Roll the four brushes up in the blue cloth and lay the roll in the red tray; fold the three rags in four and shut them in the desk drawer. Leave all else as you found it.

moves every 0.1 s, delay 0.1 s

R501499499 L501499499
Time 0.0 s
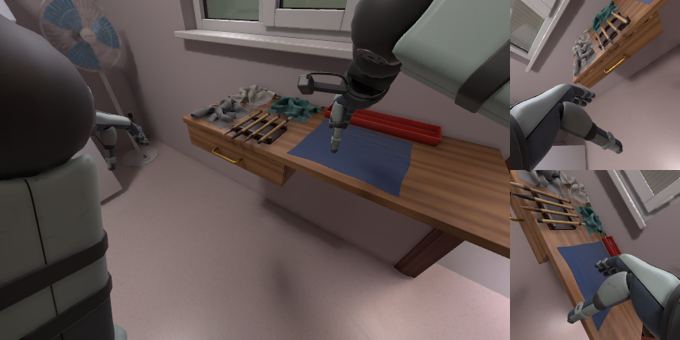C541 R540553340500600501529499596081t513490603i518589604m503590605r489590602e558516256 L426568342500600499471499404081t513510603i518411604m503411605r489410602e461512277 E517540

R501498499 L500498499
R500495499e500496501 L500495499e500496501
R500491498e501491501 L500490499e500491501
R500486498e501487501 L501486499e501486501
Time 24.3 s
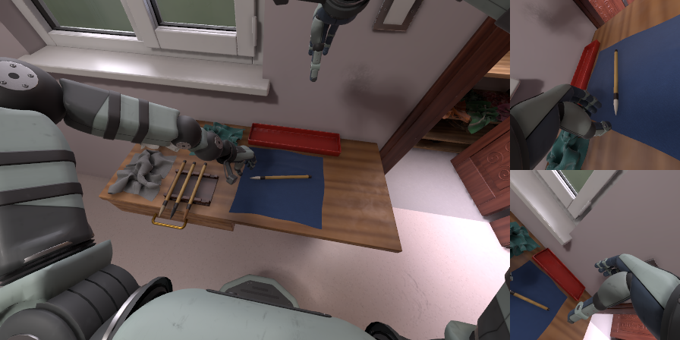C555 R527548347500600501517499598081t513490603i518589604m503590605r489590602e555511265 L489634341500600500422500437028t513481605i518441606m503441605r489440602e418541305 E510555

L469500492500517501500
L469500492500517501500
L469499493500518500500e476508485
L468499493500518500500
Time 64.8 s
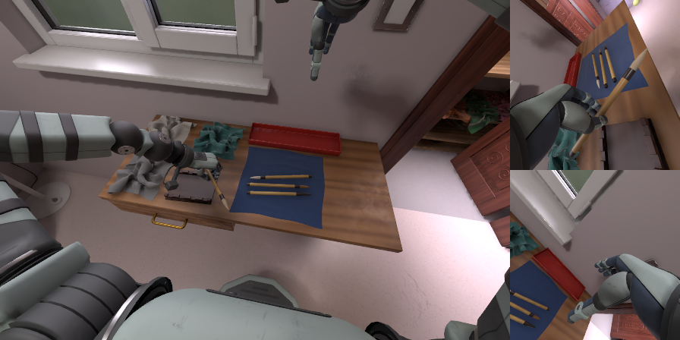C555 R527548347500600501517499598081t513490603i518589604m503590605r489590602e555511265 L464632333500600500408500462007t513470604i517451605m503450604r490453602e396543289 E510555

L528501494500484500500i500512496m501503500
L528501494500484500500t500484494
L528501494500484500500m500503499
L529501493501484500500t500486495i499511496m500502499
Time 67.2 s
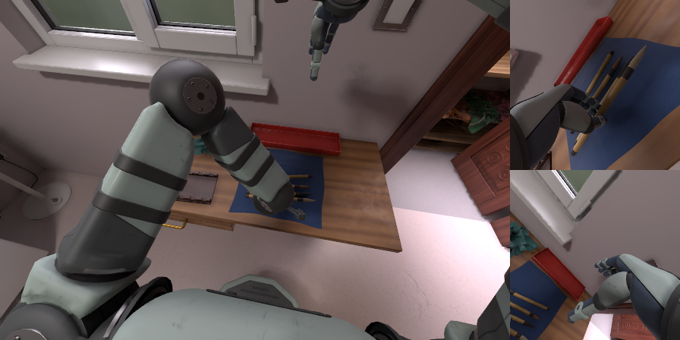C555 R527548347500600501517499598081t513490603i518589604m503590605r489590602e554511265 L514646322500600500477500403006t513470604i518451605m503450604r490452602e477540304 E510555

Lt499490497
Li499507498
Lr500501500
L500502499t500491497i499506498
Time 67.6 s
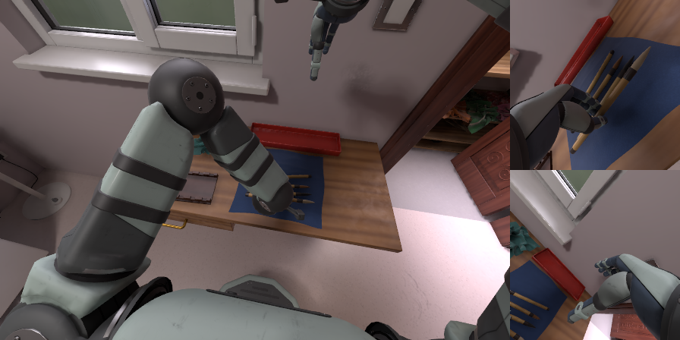C555 R527548347500600501517499598081t513490603i518589604m503590605r489590602e554511265 L514646322500600500477500403007t512470604i518451605m503450604r490451602e476540304 E510555

L500505499500499500500t500492497i500506498
L500506499t500494498i500505498m501501499
L500506499
L500505499t500493498
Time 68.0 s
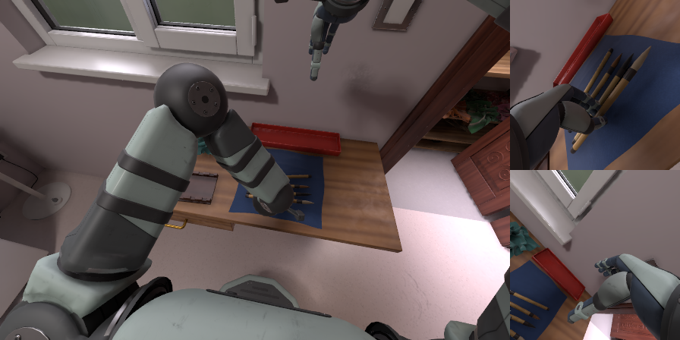C555 R527548347500600501517499598081t513490603i518589604m503590605r489590602e554511265 L514648322500600500478500402007t512471604i517451605m503450604r490451602e477542304 E510555

L500503499t501489497i500506498m500502499
L500501501t501486495i500508497r500502499
L501500503m500503499
L501500506
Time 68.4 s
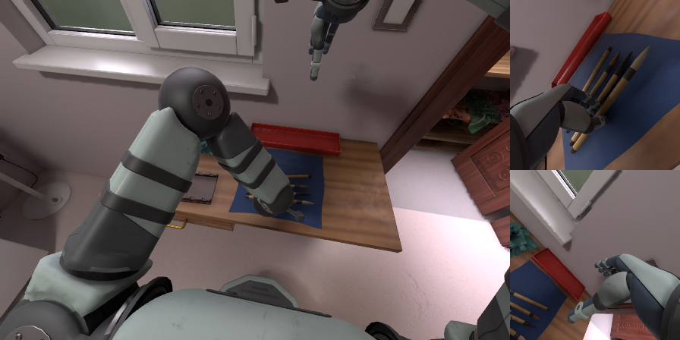C555 R527548347500600501517499598081t513490603i518589604m503590605r489590602e554511265 L514650323500600500478500402006t512470604i518451605m504450604r490451602e478543305 E510555

L501500507t501488496
L500501506t500507503i500495502m500499502r500498501
L500501505
L500502503m499496503
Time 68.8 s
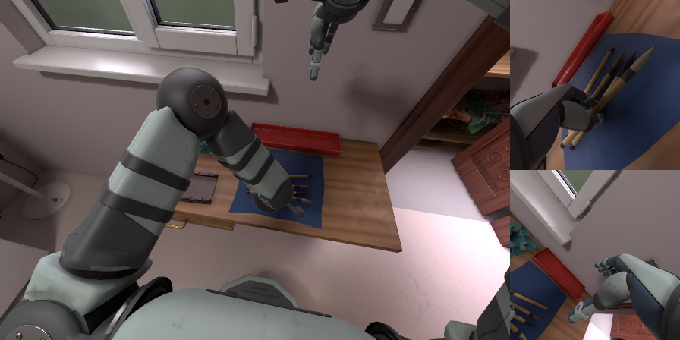C555 R527548347500600501517499598081t513490603i518589604m503590605r489590602e554511265 L515650325500600500478500402000t512464602i518454604m504454603r490453601e477543305 E510555

Li500499500r499498501
L500500500500500500500m499495503r499498501
Lm500495502
hold
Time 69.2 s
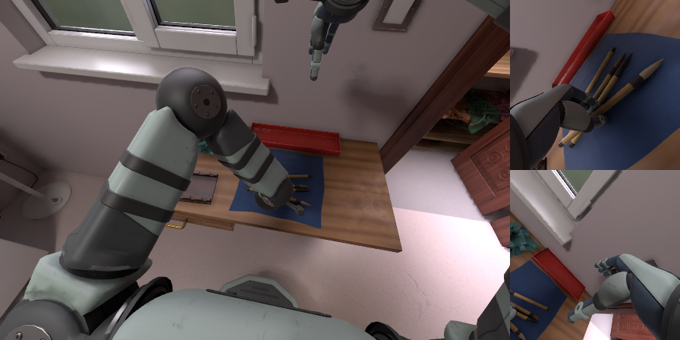C555 R527548347500600501517499598081t513490603i518589604m503590605r489590602e554511265 L515650327500600500478500402006t512470605i518451605m503451606r489450602e477544306 E510555

hold
hold
hold
Lm500501500r500501500
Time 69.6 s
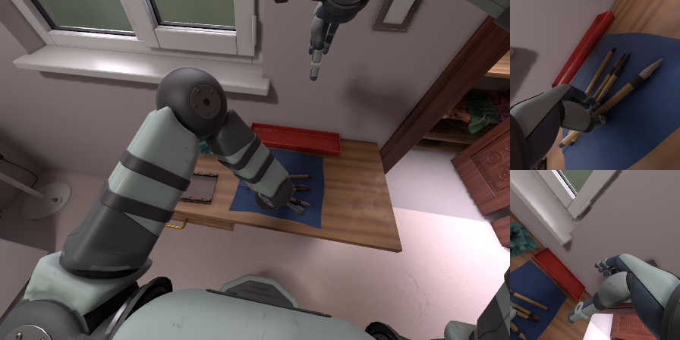C555 R527548347500600501517499598081t513490603i518589604m503590605r489590602e554511265 L515650327500600500478500402008t512470605i518451605m503449606r489450603e477544306 E510555

Lt500504500i500497500m500498500r500497500
Lt500506500i500495500m500495500r500495500
Lm500494499
hold
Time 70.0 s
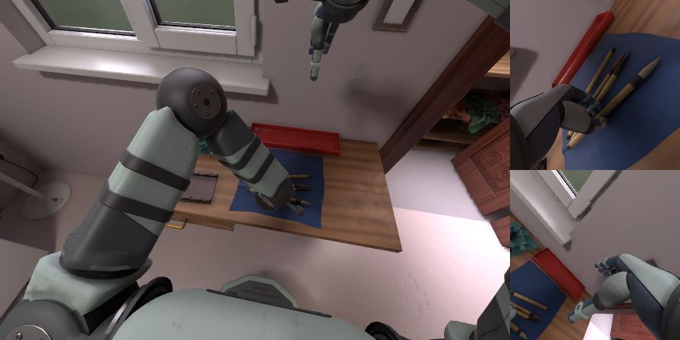C555 R527548347500600501517499598081t513490603i518589604m503590605r489590602e554511265 L515650327500600500478500402014t512474605i518448605m503446606r489447603e477544306 E510555

hold
hold
hold
Lm500500501
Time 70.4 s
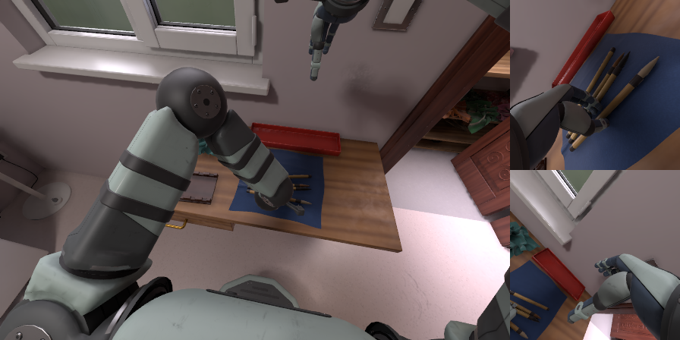C555 R527548347500600501517499598081t513490603i518589604m503590605r489590602e554511265 L515650327500600500478500402018t512476605i518446605m503443605r489445603e477544306 E510555

R501502497t500502501i500498501m500498500r500498500 L499498499t500502499i500498500m500498500r500498500
R506514492t500505501i500495501m500494500r500495500 L499495499t500504500i500495500m500496500r500496500
R512525486t500508501i500492501m500491500r500492500 L500492499m500497500
R515531483t500510500i500490500m500490500r500490500 L501491498m500499500
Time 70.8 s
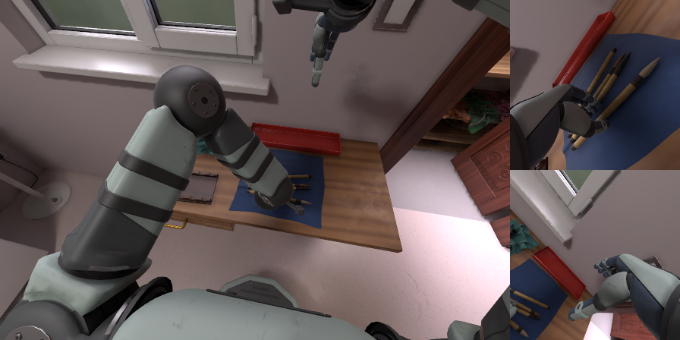C555 R529552345500600501518499598079t513493604i518585605m503586605r490586602e557511265 L515649326500600500478500402024t512478604i518443605m503441605r489443603e477543305 E510555

R515531483t500510500i500490500m500490500r500489500 L501491498m500501500
R513531484t500511500i500490500m500490500r500489500 L499491499
R512531484t500511500i500490500m500489500r500489500 L499491500
R511532484t500511500i500489500m500489500r500489500 L499492499
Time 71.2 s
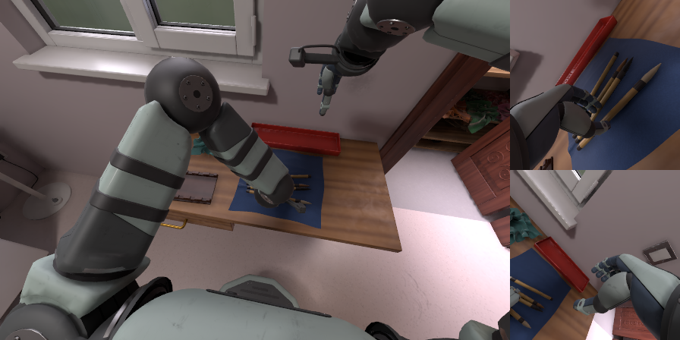C555 R534564340500600501518499598057t513505604i518573605m503574605r490574602e571513263 L515646326500600500478500402026t512479605i518441605m503441605r489441603e475540304 E510555

R510532484t500511500i500489500m500489500r500489500 L499493499
R509532485t500504500i500498500m500499500r500495500 L499494499
R508531485t501517497i500491498m500495499r500496500 L499494499
R507532485499500500500t500499500i500497500m500497500e516512506 L499495499
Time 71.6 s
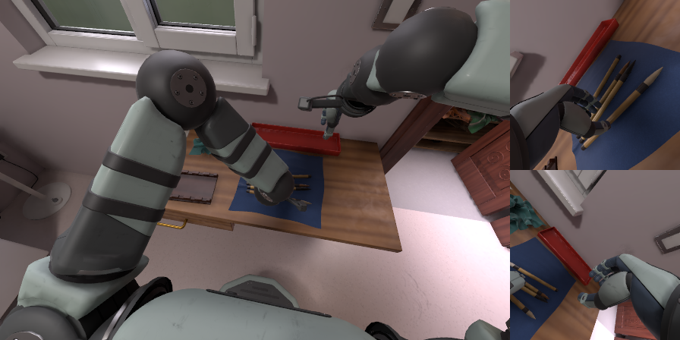C555 R539580333500600501517499598033t513517604i518562605m503563605r490561602e580516263 L515642326500600500478500402026t512480605i518441605m503441605r489441603e474538304 E510555

R505532485t500500501m500496500r500498500 L499496499
R503532486t500507498i500496499m500497499 L499497499
R502532486t502523493i500488497m500494498 L499497499
R500532486t500498500i500501500m500500501 L498498499
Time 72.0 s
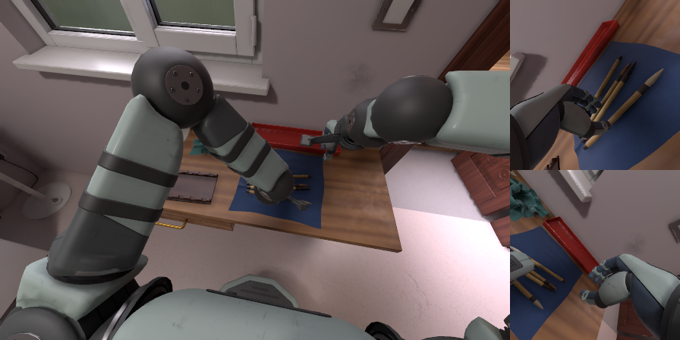C555 R542594327500600500517500598019t513525603i518555604m503558604r490559602e585520265 L514641326500600500478500402026t512480605i518441605m503441605r489441603e473536303 E510555

R499527488m500502501 L497499499500499500500
R499515493
Rm500501500
hold
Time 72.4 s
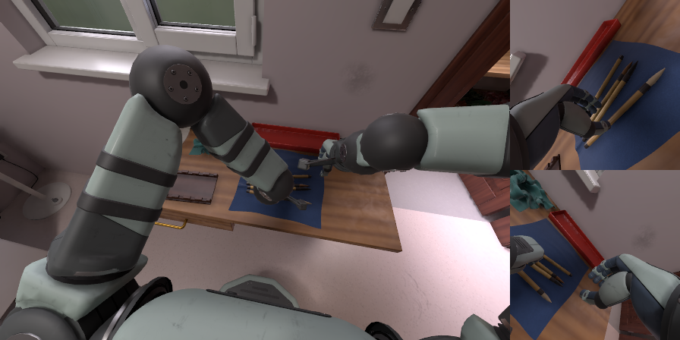C555 R542603324500600500517500598023t513522604i518557605m503559605r490559602e586523268 L514641326500600500479500402026t512480605i518441605m503441605r489441603e473536303 E510555

hold
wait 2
R498498499
hold
hold
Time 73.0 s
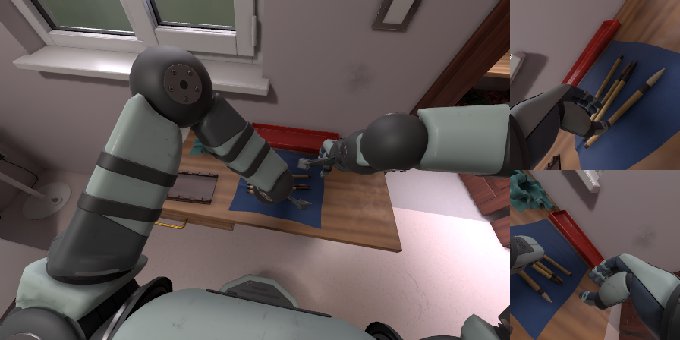C555 R542603324500600500517500598026t513520604i518558605m503559605r490559602e586523268 L514641326500600500479500402026t512480605i518441605m503441605r489441603e473536303 E510555

R499500498 L497499498
R501504495 L485499495500499500500
R504509492 L472499492
R504512490 L468500490500498499500
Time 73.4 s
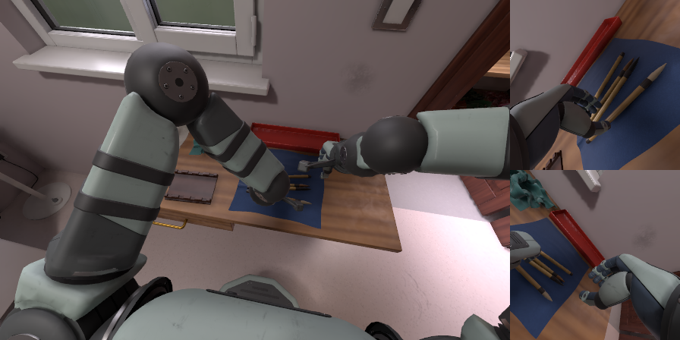C555 R542604322500600500517500599026t513520604i518558605m503559605r490559602e586523268 L510641325500600500479500402026t512480605i518441605m503441605r489441603e472535303 E510555

R503513490 L470500491500498499500
R501515490 L476499492500498500500
R500517491e503510510 L481499493
R499519491e501511512 L486500494500499500500
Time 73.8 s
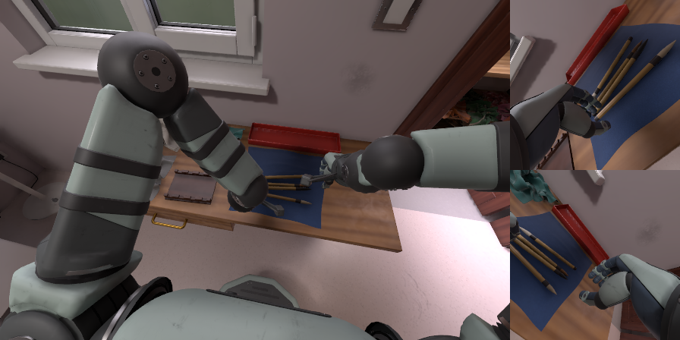C555 R544610319500600500517500599026t513520604i518558605m503559605r490559602e587525269 L499641322500600500482500402026t512480605i518441605m503441605r489441603e466533304 E510555

R499520491500500501500e498509511 L489501494
R498521491e495509513 L490500494
R497523491e494511515 L490500494
R497526491e491514518 L491501495
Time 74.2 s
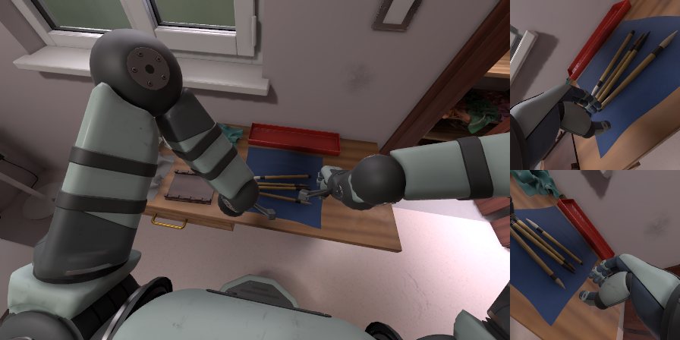C555 R543620315499600500517500599026t513520604i518558605m503559605r490559602e586529274 L494641320501600500483500402026t512480605i518441605m503441605r489441603e464533304 E510555

R497527491e490515519 L492501496
R497528491e489518520 L494501497
R497530490 L495501496
R497532490 L497501497
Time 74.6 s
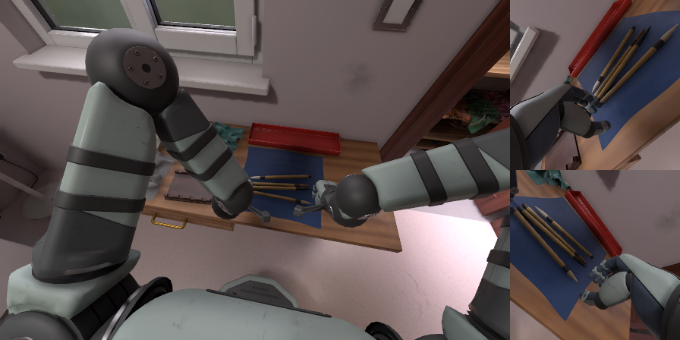C555 R542630313499600500517500599026t513520604i518558605m503559605r490559602e582535282 L491641318501600500482500402026t512480605i518441605m503441605r489441603e463533304 E510555

R496531491 L498501498
R497519495
R499506498
hold
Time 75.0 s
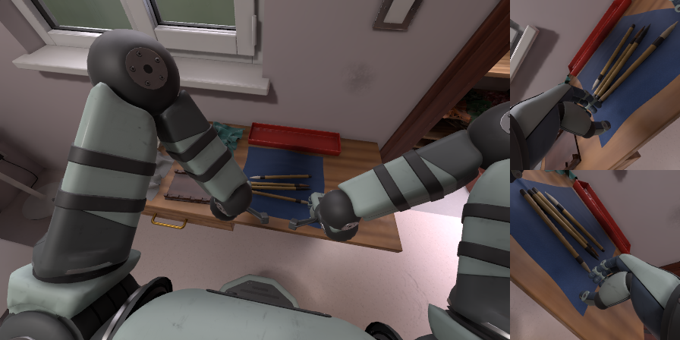C555 R541642310499600500517500599026t513520604i518558605m503559605r490559602e576543290 L490642318501600500483500402026t512480605i518441605m503441605r489441603e464533304 E510555

hold
hold
R499505500t500498500i500503500m500502500r500502500 L500505501t500502500i500499500m500499500r501499499
R499510500500500499500 L500511502i500498500m500498500r501498499
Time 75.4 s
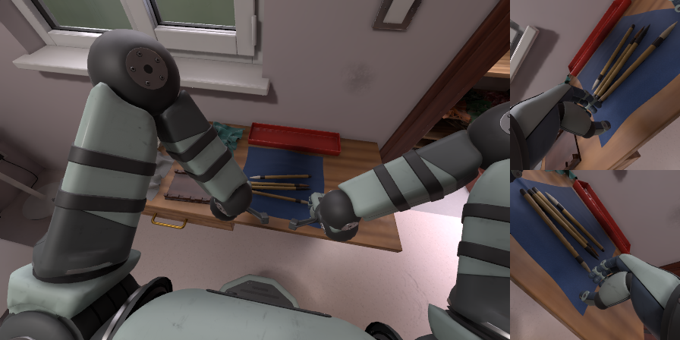C555 R541642310499600500517500599026t513520604i518558605m503559605r490559602e576543290 L490642318500600500483500402026t512480605i518441605m503441605r489441603e464533304 E510555

R499513501 L500513502r500498500
R499512501 L500512502500500501500
R499512500 L501512502
R499511500 L501512501
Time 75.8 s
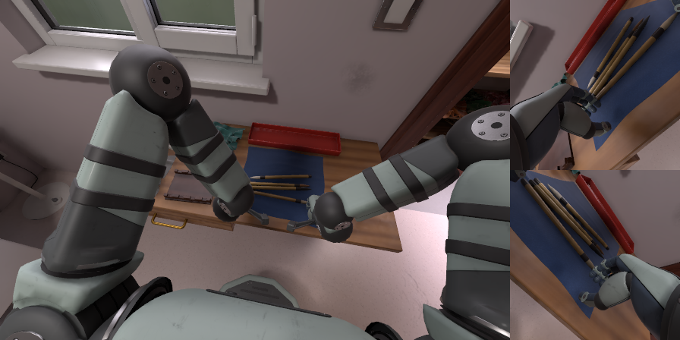C555 R541647310500600500517500599030t513518604i518561605m503561605r490561602e574548292 L491647319500600500483500402029t512481605i518439605m503439605r489439602e465537307 E510555

R499507500 L500507500
hold
R499500498499500500500
Ri500500501
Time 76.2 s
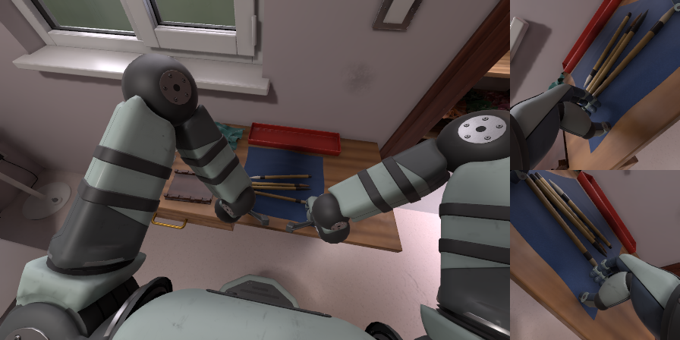C555 R541650311500600500517500599030t513518604i518561605m503560605r490561602e574550294 L491650320500600500483500402029t512481605i518439605m503439605r489439602e467541308 E510555

hold
R499501499
L500500500
L500502500
hold
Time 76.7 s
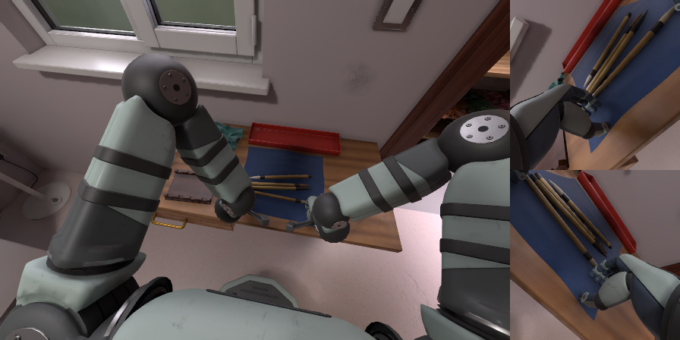C555 R541650311500600500517500599030t513518604i517560606m503561605r490561602e574550294 L491650320500600500483500402029t512481605i518439605m503439605r489439602e467541308 E510555

L500502499
Lt501501500
Ri501501500 L499502499
Lt501501500
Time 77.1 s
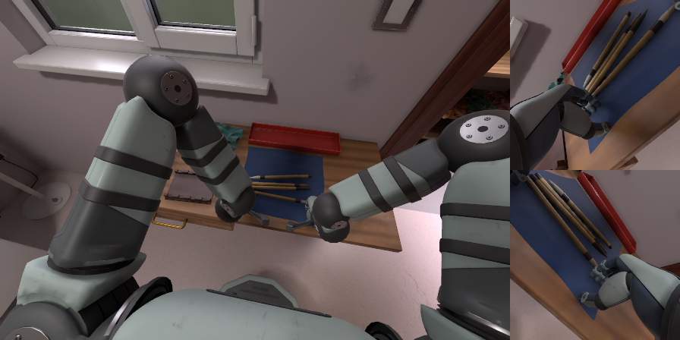C555 R541650311500600500517500599030t513518604i517560606m503561605r490561602e574550294 L491651320499600500482500402029t512481605i518439605m503439605r489439602e467541309 E510555

Rt500501500i500499500m500499500r500498500 Lt501499500i500501500m500502500r500502500
Rt500505500i500496500r500495500 Lt501495499i500503500r500504500
Rt501516497i500491498m500496499r500494500 Lt502484496i500508498m500504499r500505500
Rt502525492i500485496m500492498r500495500 L500501499t503475492i499513497m500506498r500504500
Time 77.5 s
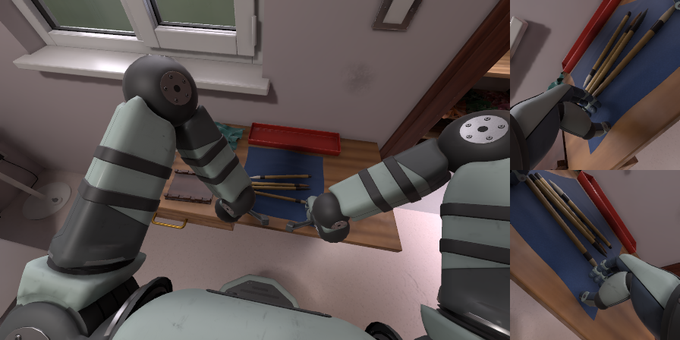C555 R541650311500600500517500599028t513520604i518560605m503560605r490559602e574550294 L491651320500600500482500402028t512481604i518440605m503441605r489441602e466541309 E510555

Rt502523491i499485496m500491498r500496500 Lt502477492i499513496m500507498r500503500
Rt499489503i500505502m500501501r500502500 L500501498i500509498m500506499r500503500
R500500498t499484506i500507503m500503502r500501500 Lt498516506i501494503m500498502r500500499
Ri501507502m500502502 Lm500497503r500499500
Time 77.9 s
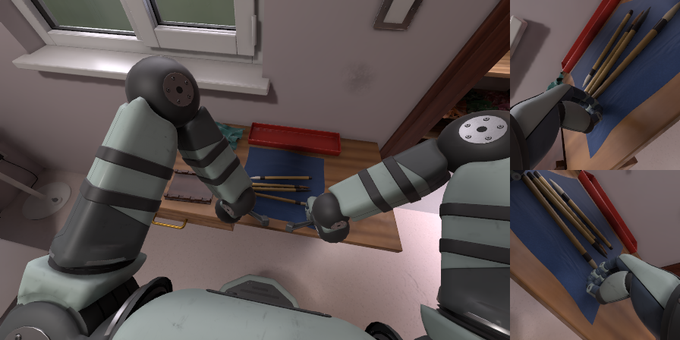C555 R541650311500600499517501599000t513538600i517548603m503553603r490554602e574551293 L491651320500600500483500402000t514458598i517451603m503448603r489446602e467542308 E510555

R500502499t500497501i500503501r500497500 L500502499t499513505i500495502m500498502r500501500
R500502500m500501500 Li500498501m500500501
Rt501511497i500496499m500499499r500495500 Lt500503501i500498501m500500501
Rt502520493i500491497m500496498 L499502500500499500500t500504501i500497501
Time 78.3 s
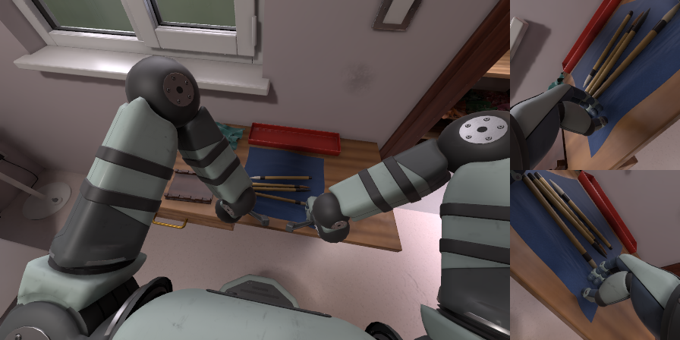C555 R541650311500600500517500599014t513526604i517552605m503555604r490553602e574551294 L491651320500600500482500402011t513472604i518449605m503447605r489447602e467542309 E510555

Rt503524489i500487495m500494498 Lt500502501i500499501m500501501r500502500
Rt502517492m500495499r500498500 Lt500498501i500503501m500504501r500505500
Ri499491497m500496499 L499502498i500504500m500505500
R499499499t499488506i499504503m500503503r500497500 L499500499t500496500i500505500m500506500r500505500
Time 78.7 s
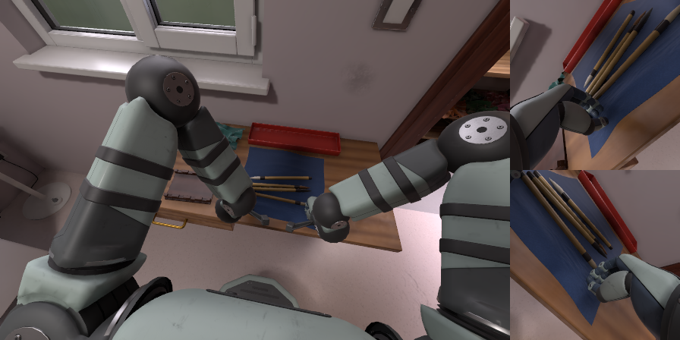C555 R541650311500600500517500599000t513542599i518547603m503549603r490550602e574551294 L491651320500600501483500401010t513472604i517450605m503449605r489449602e467541309 E510555

Rt500491506i500501502m500500503r500494500 Lt500495500i500506500m500506500r500505500
Rt500494504i500499501m500499502 Lt500495500i500505500m500505500r500505500
Rt500501501i500498501m500496501r500494500 L500500499t500495500i500506499m500506500r500505500
R500501499t500504501i500497501m500496501r500494500 Lt500494500i500506498m500506499r500505500
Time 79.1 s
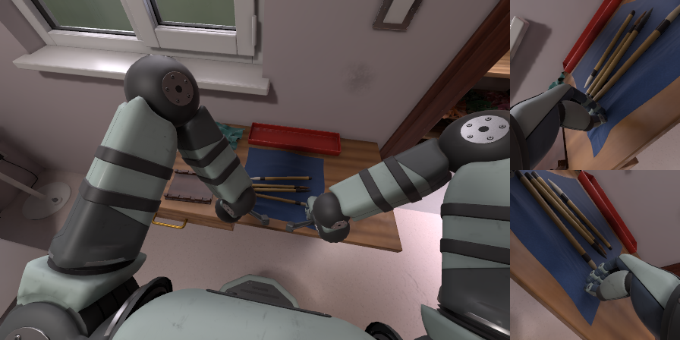C555 R541650311500600500517500599000t512534604i518546605m503548605r490544603e574550294 L491651320500600500483500401000t513468605i518456606m503457606r489456602e467541308 E510555

Ri500496500m500495500 Lt500494499r500505500
Rt500506499i500495499m500495500 Lt500492499m500503499
Ri500494499m500494500 Lt501489496i499505498m500503498
Rm500495500 Lt502479491i498511496m501505497
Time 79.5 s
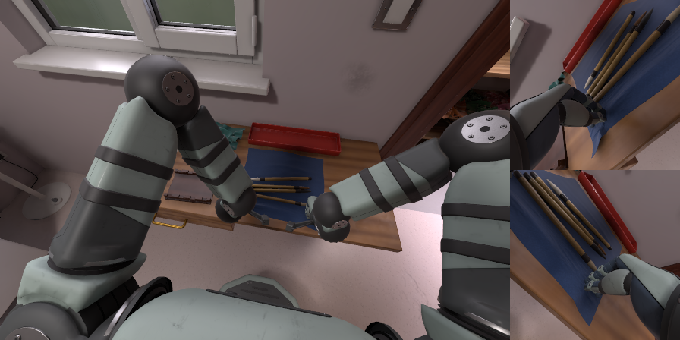C555 R541650311500600500517500599000t512536605i518544606m503543606r489539603e574550294 L491651320500600500483500401000t512465606i518458605m503461605r489461602e467541309 E510555

Rt501513496i499494498m500498498 Lt504469484i497518491m501509495
Rt503523491i498489495m500496497
Rt505533484i498484492m501493495 Li499520490
Ri499483492 Li497518491m500509495
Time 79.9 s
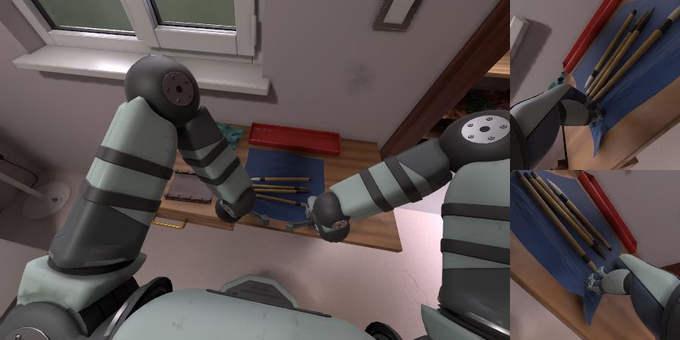C555 R541650311500600499517501599000t511538605i517542606m503541605r490538603e574550293 L491651320500600500483500401000t512460604i518458605m504461605r489462602e467541308 E510555

hold
Rt505528485
hold
Lt504475487
R499502500 L500500500 B499500500
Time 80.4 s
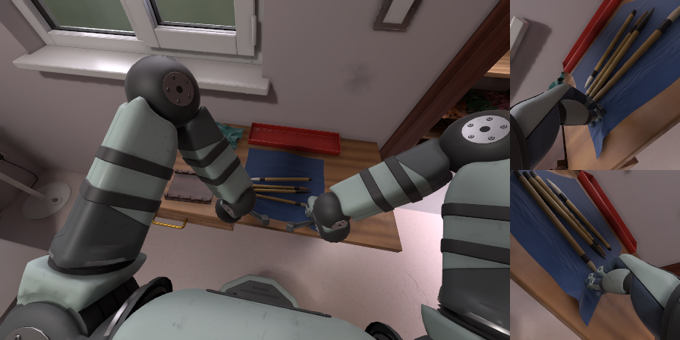C555 R541650311500600500517500599000t512541604i518542606m506541605r490538603e574550293 L491651320500600500483500401000t512458603i519459605m504462605r489462602e467541308 E510555

R499502502 L500500502 B498500500
R500501503 L500500503 B496500500
R500502504 L500500505t504475486 B494500500
R500502506 L501500506 B492500500
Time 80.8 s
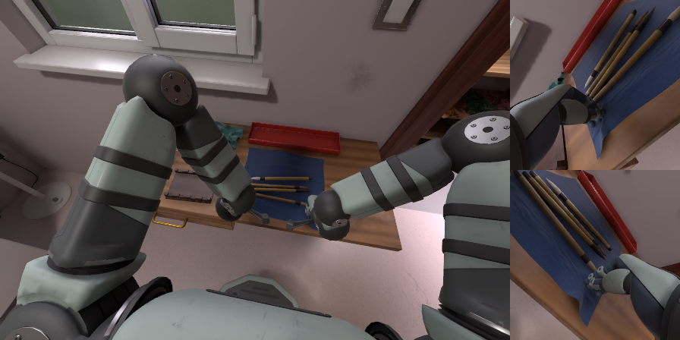C555 R541650312500600500517500599000t512541604i518542605m506541605r490538603e575550293 L491651321500600500483500401000t512458604i519459605m504462605r489462602e467541309 E510555

R500502507 L501500508 B491500500
R501502509 L501500509 B490500500
R501502510 L501500510 B489500500
R501502511 L502500511 B488500500
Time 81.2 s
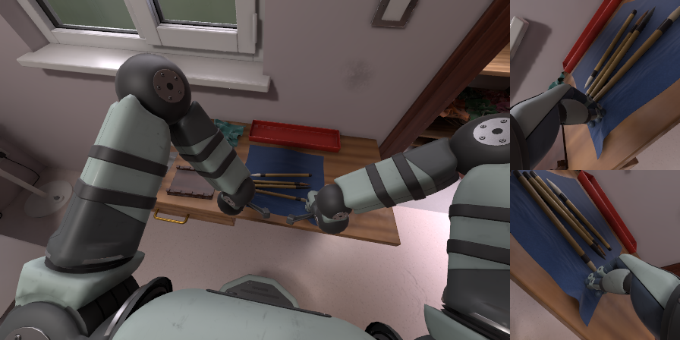C555 R542650315500600500517500599000t512541604i518542605m506541605r490538603e577550292 L492651325500600500483500401000t512458604i519459605m504462605r489462602e464541309 E510555

R501502512 L502500513 B486500500
R502502513 L502500514 B485500500
R502502514 L502500514 B485500500
R502502514 L502500514 B484500500
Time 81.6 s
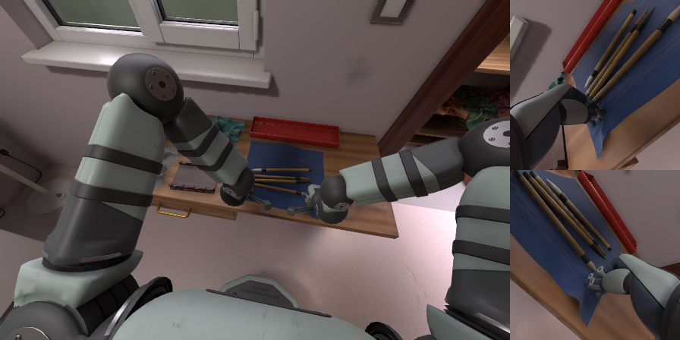C555 R543650321500600500517500599000t512541604i518542606m506541605r490538603e580551291 L493651330500600500483500401000t512458604i519459605m504462605r489462602e461541310 E510555

R502502515 L502500515 B484500500
R502502515 L502500515 B483500500
R502502515 L502500516 B483500500
R502502515 L502499516 B483500500
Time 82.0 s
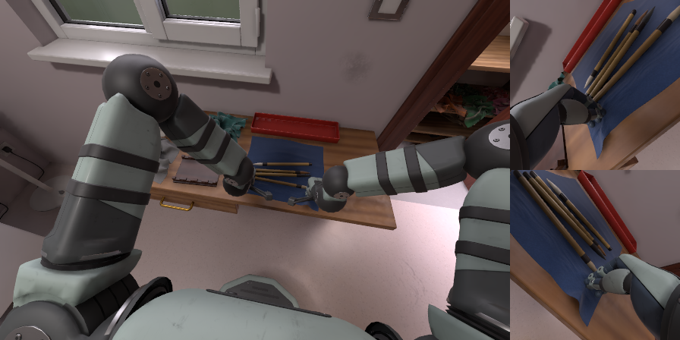C555 R544650329501600500517500599000t512541604i518542606m506541605r490538603e582551292 L494651338500600500483500401000t512458604i519459605m504462605r489462602e459542312 E510555

R502502514 L502499515 B484500500
R502502514e505507500 L503500515 B484500500
R502502514e503508501 L503500514 B485500500
R502502513 L502499513 B485500499
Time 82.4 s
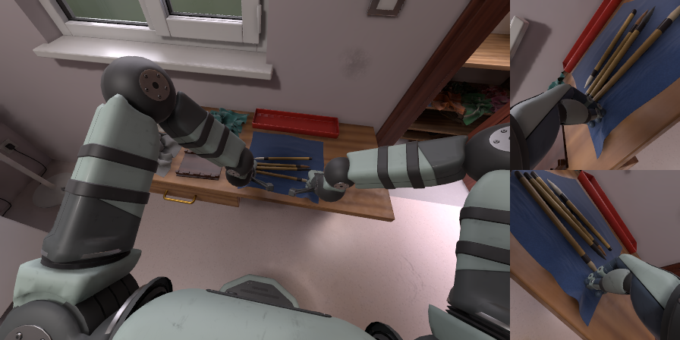C555 R545650335500600500517500598000t512541604i518542606m506541605r490538603e583552291 L495651344500600500483500401000t512458604i519459605m504462605r489462602e457543312 E510555

R502502512 L502500513i497518491 B486500499
R502502511 L502500512 B487500500
R502503510 L502499510 B489500500
R502503509 L501500509 B490500500
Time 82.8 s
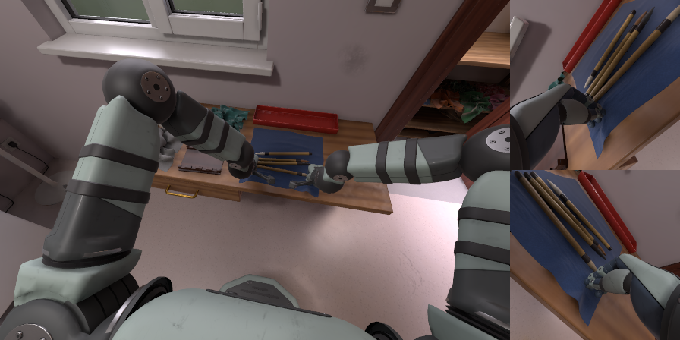C555 R546649341500600500517500598000t512541604i518542606m506541605r490538603e583553291 L496651350500600500483500401000t512458604i518459605m504462605r489462602e457544313 E510555

R501503507 L501500508 B491500500
R501503506 L501500507 B492500500
R501503504 L501499505 B494500500
R500503502 L500499503 B496500500
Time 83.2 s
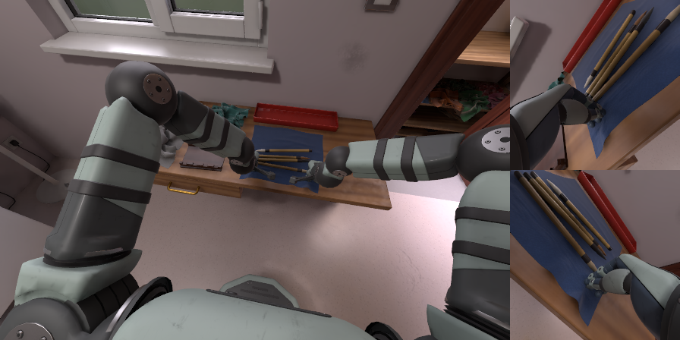C555 R547649345500600500517500598000t512541604i518542606m506541605r490538603e583554292 L497651354500600500483500401000t512458604i518459605m504462605r489462602e457545313 E510555

R500503501 L500500502 B497500500
L500500501
hold
hold
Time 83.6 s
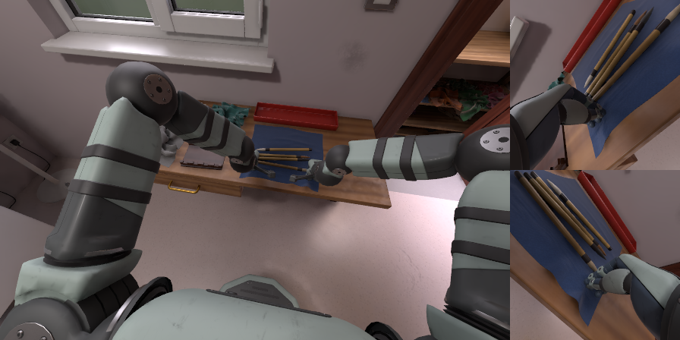C555 R547649346500600500517500598000t512541604i518542605m506541605r490538603e582554291 L497651354500600500483500401000t512458604i518459605m504462605r489462602e457545313 E510555

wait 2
R500499499500500500500
hold
R500500500 Lt504475487i497518491
R499501500497500501500t503520490i498488494m498495497r500502500 L499500499496500501500t503483492i498513494m500504497r500498500
R499501499493500501500t501504497i499497498m498501499r500506500 L499501499493500501500t502498498i499501499m500496499r500494500
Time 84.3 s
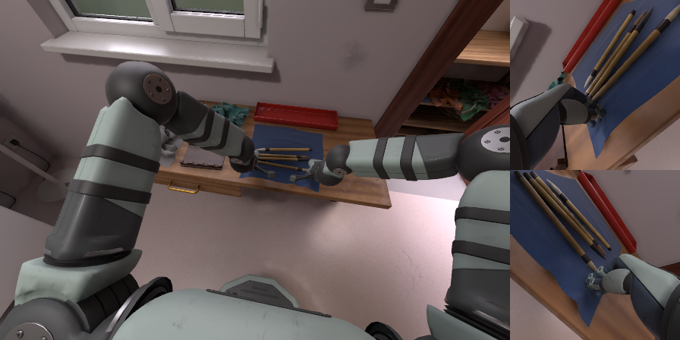C555 R547649345500600499517501598000t512541604i518542605m505541605r490539603e582554291 L497651354500600499483499401000t512458604i518459605m504462605r489462602e457545312 E510555

R499501499492500501500t501492500i500504500m499505500r500509501 L500502499492500501500t501509500i499495500m500492500r500494499
R500502498492500501500t502491501i500504500r500507500 L499503499492500501500t501510501i500493501m501492501r500493500
R500502497t501493501m500504501 L499503498i500495500
R500501496i499503500r500501499 L498502497i500496500
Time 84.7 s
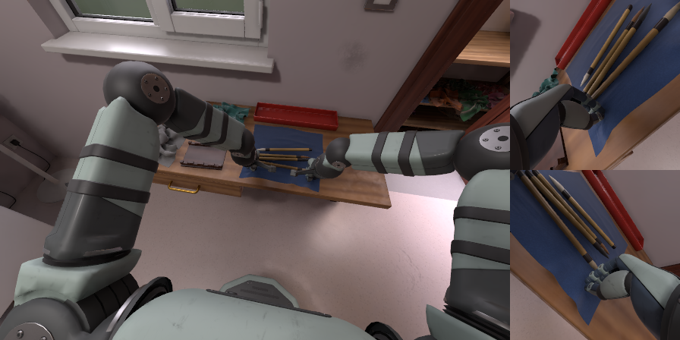C555 R547649345498599489517511598000t512534604i518545605m504545605r490547603e582554292 L497651354498599489483489402000t511464603i518456605m503456605r489454602e456545313 E510555

R499501495 L498502495i500495500
R499502495i500503500 L498502494
R499501494 L498502494i499497501
R499501493i500502501 L498502493m499499501
